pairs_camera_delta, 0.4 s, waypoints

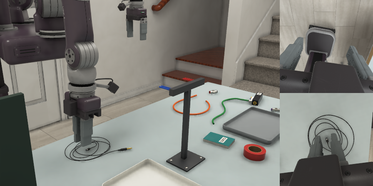R -150 121 775, -5 96 29, -70 -24 67, 21. L -16 -260 1339, 0 94 34, 58 27 -77, 94. Camera 413, 0 -94 -34

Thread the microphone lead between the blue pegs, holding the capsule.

R: position x=+0 y=+2 z=+1 rotation rx=-0.2 ry=-0.2 rz=-0.2 | L: position x=+0 y=+0 z=+0
